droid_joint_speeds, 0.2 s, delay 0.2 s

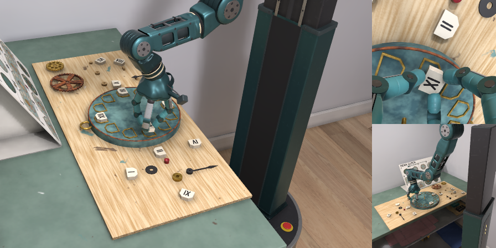R joints 9 22 62 10 -114 14, 463 -45 65, 15 -1 -99, 91 -39 15, 27, tips 0 -21 153, 19 11 152, -19 11 152. Torso joints 834. Base. Camera 1219 749 889, -61 -53 -60, -70 71 9

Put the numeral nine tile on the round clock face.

[-0.01, 0.11, -0.24, -0.02, 0.06, -0.01, 0.92, 0.000, 0.000, 0.000, 0.000, 0.000, 0.000, 0.000, 0.000, 0.000, 0.000, 0.000, 0.000, 0.00]
